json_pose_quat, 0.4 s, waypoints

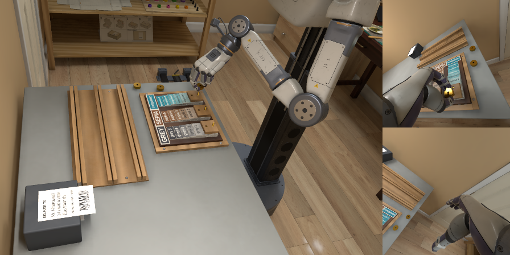R 519 -114 358, 0 0 -100, 100 0 0, 96, tips 15 -12 123, 21 106 124, 4 106 125, -13 107 122, -28 104 102. L 380 78 72, 0 -1 -100, -95 -32 0, 18, tips 15 -28 124, 24 -62 126, 7 -61 125, -10 -42 56, -22 -42 51. Camera 799 936 731, -33 -67 -67, -94 29 17
{"right": {"position": [0.519, -0.114, 0.358], "rotation": [0.000, -0.707, -0.707, 0.000], "gripper": 0.096, "thumb": [0.015, -0.012, 0.123], "index": [0.021, 0.106, 0.124], "middle": [0.004, 0.106, 0.125], "ring": [-0.013, 0.107, 0.122], "little": [-0.028, 0.104, 0.102]}, "left": {"position": [0.380, 0.078, 0.072], "rotation": [0.002, 0.814, -0.581, 0.002], "gripper": 0.018, "thumb": [0.015, -0.028, 0.124], "index": [0.024, -0.062, 0.126], "middle": [0.007, -0.061, 0.125], "ring": [-0.010, -0.042, 0.056], "little": [-0.022, -0.042, 0.051]}}

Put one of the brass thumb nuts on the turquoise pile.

{"right": {"position": [0.520, -0.115, 0.358]}, "left": {"position": [0.380, 0.080, 0.069], "rotation": [-0.001, 0.815, -0.579, 0.000], "gripper": 0.004, "thumb": [0.016, -0.043, 0.120], "index": [0.023, -0.054, 0.123], "middle": [0.006, -0.054, 0.123], "ring": [-0.010, -0.041, 0.057], "little": [-0.022, -0.041, 0.051]}}
